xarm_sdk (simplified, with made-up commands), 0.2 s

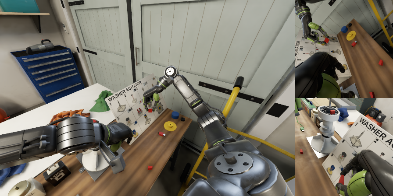R 457 -352 991, -27 23 -94, 65 76 0, 8, tips 15 30 124, 15 61 125, 7 44 64, -10 42 56, -22 41 51. L 338 -125 1004, 11 3 -99, -29 96 0, 30, tips 15 -16 124, 15 -78 126, 7 -44 74, -9 -40 66, -22 -39 59. Base. Head -37 35. Camera 93 -56 1401, 65 -49 -58, -60 -80 0
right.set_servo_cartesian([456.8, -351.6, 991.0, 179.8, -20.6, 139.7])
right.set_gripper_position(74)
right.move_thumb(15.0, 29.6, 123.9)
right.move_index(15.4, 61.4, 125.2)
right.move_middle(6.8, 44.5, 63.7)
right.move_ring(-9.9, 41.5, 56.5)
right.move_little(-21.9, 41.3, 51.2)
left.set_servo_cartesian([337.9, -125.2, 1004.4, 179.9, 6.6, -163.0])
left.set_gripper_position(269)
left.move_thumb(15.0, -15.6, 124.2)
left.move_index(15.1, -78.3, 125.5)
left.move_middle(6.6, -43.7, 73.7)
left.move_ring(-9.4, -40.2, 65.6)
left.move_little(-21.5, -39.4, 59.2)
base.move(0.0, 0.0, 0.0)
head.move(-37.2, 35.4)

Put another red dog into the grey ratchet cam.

right.set_servo_cartesian([464.3, -324.9, 1033.6, 180.4, -20.7, 147.6])
right.set_gripper_position(0)
right.move_thumb(16.1, 42.7, 120.2)
right.move_index(17.4, 48.2, 121.0)
right.move_middle(6.8, 45.2, 63.0)
right.move_ring(-10.7, 42.3, 55.9)
right.move_little(-21.5, 41.1, 51.1)
left.set_servo_cartesian([318.9, -154.8, 985.4, 180.0, 10.0, -177.5])
left.set_gripper_position(270)
left.move_thumb(15.1, -15.7, 124.2)
left.move_index(15.1, -78.8, 125.5)
left.move_middle(6.6, -43.7, 73.8)
left.move_ring(-9.4, -40.3, 65.7)
left.move_little(-21.4, -39.4, 59.3)
